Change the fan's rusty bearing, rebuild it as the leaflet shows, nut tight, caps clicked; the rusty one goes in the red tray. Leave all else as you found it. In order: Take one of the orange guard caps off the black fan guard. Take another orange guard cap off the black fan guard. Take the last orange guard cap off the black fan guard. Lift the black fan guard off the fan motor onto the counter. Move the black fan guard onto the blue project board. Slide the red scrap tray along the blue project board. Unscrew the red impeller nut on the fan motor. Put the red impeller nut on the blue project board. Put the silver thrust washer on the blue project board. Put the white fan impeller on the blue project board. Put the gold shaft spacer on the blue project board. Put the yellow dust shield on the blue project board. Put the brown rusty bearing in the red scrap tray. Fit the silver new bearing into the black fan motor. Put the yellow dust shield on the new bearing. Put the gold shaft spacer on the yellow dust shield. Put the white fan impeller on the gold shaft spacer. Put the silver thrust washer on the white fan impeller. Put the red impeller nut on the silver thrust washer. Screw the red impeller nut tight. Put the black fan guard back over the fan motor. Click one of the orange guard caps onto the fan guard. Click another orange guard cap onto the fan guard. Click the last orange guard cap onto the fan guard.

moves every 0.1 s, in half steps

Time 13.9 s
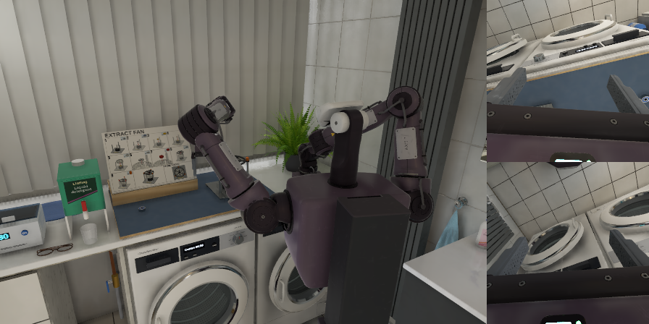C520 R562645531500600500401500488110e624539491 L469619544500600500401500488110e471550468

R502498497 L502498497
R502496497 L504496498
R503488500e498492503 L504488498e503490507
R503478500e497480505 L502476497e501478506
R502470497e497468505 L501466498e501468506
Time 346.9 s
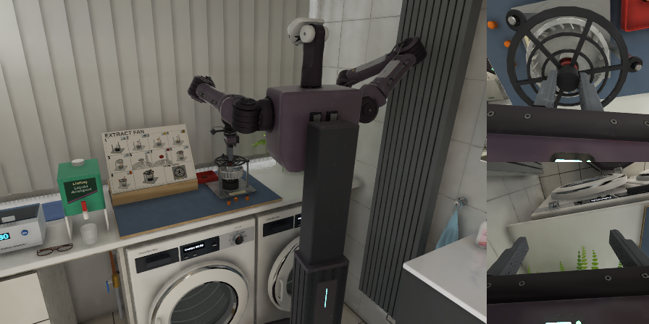C520 R620606628500600500407500464110e662504574 L484637641500600500481500598028e459539577

hold
hold
hold
hold
L499494494
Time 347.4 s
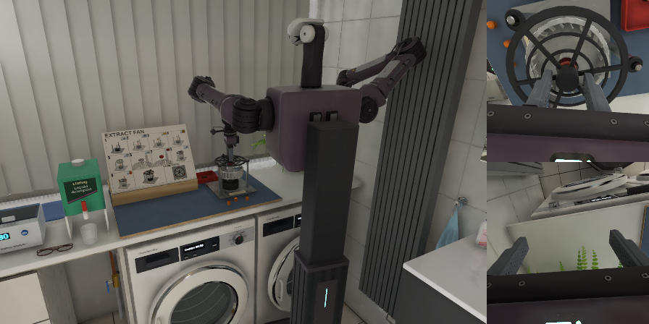C520 R620606629500600500407500464110e662504574 L485637642500600500481500598041e459539577

L498476496
L500458493500496500500
L506462467500474500500
L511476439500450500500
L516492418500440500500
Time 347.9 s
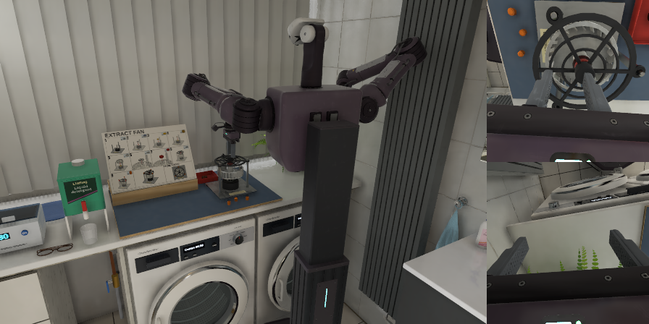C520 R620606629500600500407500464110e662504574 L487630633500600500457500590041e454536572

L519504408500440500500e459508461
L520518403500440500500e466496461
L521530409498438499500e472502467
L518550427500438497500e480524481
L513574443498440499500
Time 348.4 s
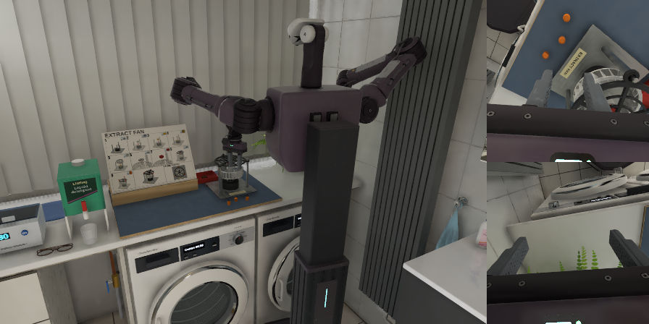C520 R620606628500600500407500464110e662504574 L492639610500600500414500551041e445539562

L507586466500440500500
L503592482500440500500
L500594490500440500500
L500588493501440498500
L501568496501438498500
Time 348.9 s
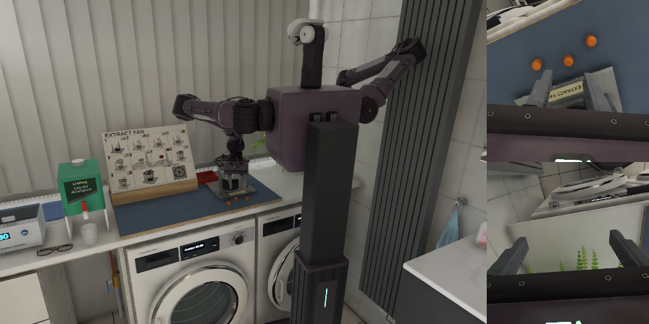C520 R620606629500600500407500464110e662504574 L493662606500600500400500501041e445555564

L500544497500444500500
L500522497500466500500
hold
hold
hold
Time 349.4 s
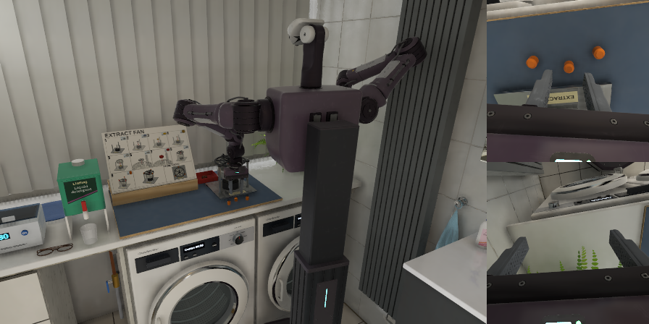C520 R620606628500600500407500464110e662504574 L493669606500600500404500474041e445561564

L499508494502500501493
L497518493
L499522494
L500524497
L500530497
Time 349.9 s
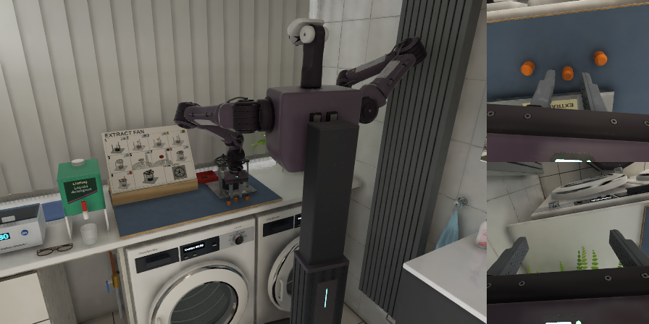C520 R620606629500600500407500464110e662504574 L492674606500600500404500473034e446563565

L498530499
L500520497
hold
hold
hold
L500498500500500500466
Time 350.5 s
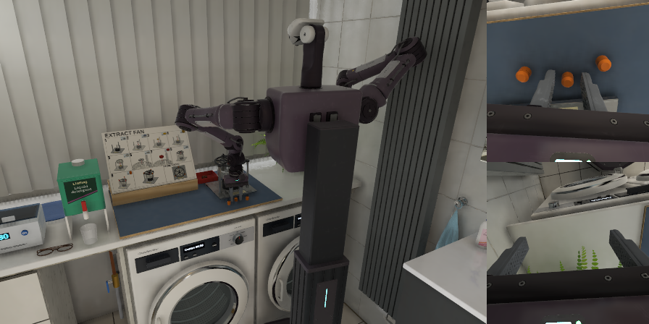C520 R620606628500600500407500464110e662504574 L492678605500600500404500474034e447566565

hold
hold
hold
hold
hold
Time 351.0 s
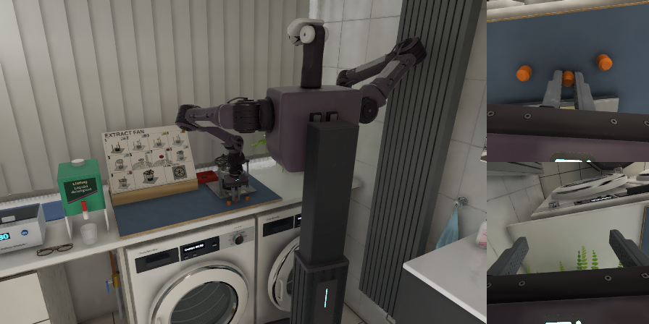C520 R620606629500600500407500464110e662504574 L492678606500600500404500474015e447566566

L500484497
L500458497e492472497
L498430499
L499408502
L495396507
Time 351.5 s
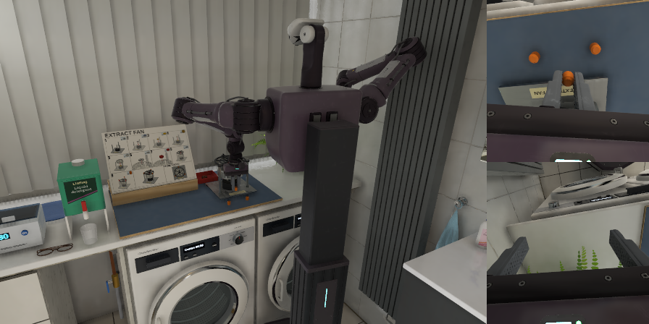C520 R620606629500600500407500464110e662504574 L492661607500600500404500474015e444558563

Re497500508 L494394513e493448490
L491398523e496448495
L490402535e508442506
L484414550e520440517
L478428568500502500500e530440524
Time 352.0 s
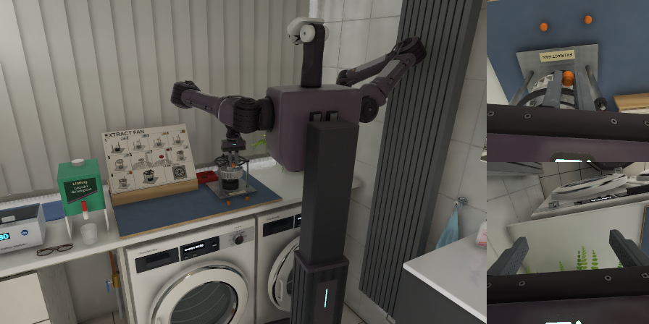C520 R620606628500600500407500464110e662504574 L489635617500600500404500474015e444543562

L474446582e540452533
L469464591e544472541
L466478596e552492552
L466488599e560504557
L468496597e571516563
